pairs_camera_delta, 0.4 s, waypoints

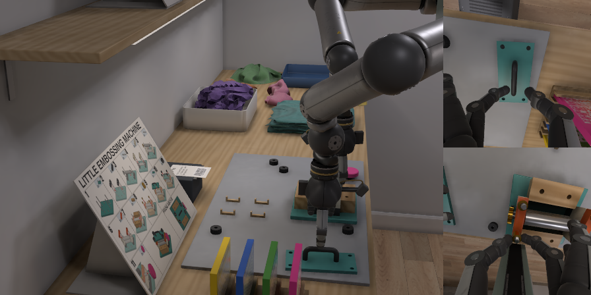R 295 85 1604, 1 93 36, -6 -36 93, 12, tips 0 -16 144, 23 88 140, 0 13 146, -23 88 140. L 221 198 1407, 0 94 34, -14 34 -93, 25, tips 0 22 145, 23 -102 129, 0 -20 147, -23 -102 129. Base. Camera 765, -1 -94 -35

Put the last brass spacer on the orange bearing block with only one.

R: position x=+0 y=+9 z=+3 rotation rx=+0.2 ry=-0.6 rz=-0.1 grip=-12 thumb thumb_x=+0 thumb_y=+3 thumb_z=-1 index index_x=+0 index_y=+0 index_z=+0 middle middle_x=+0 middle_y=-4 middle_z=-1 ring ring_x=+0 ring_y=+0 ring_z=+0 | L: position x=+0 y=+0 z=+0 grip=+1 thumb thumb_x=+0 thumb_y=+1 thumb_z=+0 index index_x=+0 index_y=+1 index_z=+1 middle middle_x=+0 middle_y=+0 middle_z=+0 ring ring_x=+0 ring_y=+0 ring_z=+0 | base forward=+1 left=+1 turn_left=+0.0
